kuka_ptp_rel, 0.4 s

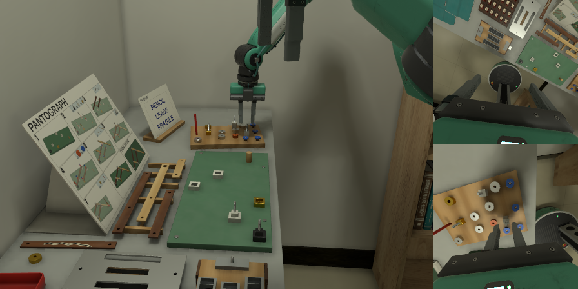R joints 9 100 -53 107 -95 45 -61, 335 -610 859, 0 -1 -100, -97 25 0, 27. L joints 91 26 -65 108 100 -114 84, 493 73 1237, 0 0 -100, 0 -100 0, 110. Torso joints 718. Base. Camera 723 699 1361, -20 -90 -40, -98 21 0

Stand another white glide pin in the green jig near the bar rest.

R: PTP_REL {A1 -0.63, A2 -2.11, A3 -0.24, A4 -1.52, A5 -1.47, A6 -0.39, A7 2.05}
